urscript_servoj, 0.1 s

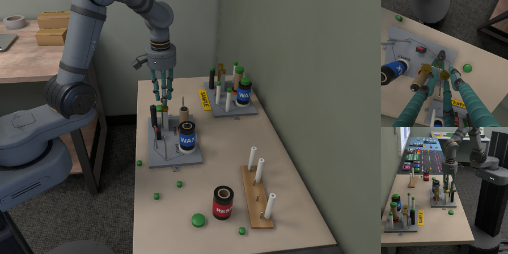R joints 5 -12 21 110 -15 56 -37, 549 29 120, 0 0 -100, -49 87 0, 34. Torso joints 711. Base. Camera 11 -723 718, 52 58 -62, 75 -66 0
servoj([0.0832, -0.2096, 0.3696, 1.9239, -0.2629, 0.9858, -0.6438])
rq_move(187)
set_torso([0.711])
set_base([0.000, 0.000, 0.0000])

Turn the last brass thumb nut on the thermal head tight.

servoj([0.1483, -0.3032, 0.3767, 1.9114, -0.2630, 0.9920, -1.0981])
set_base([0.000, 0.000, 0.0001])
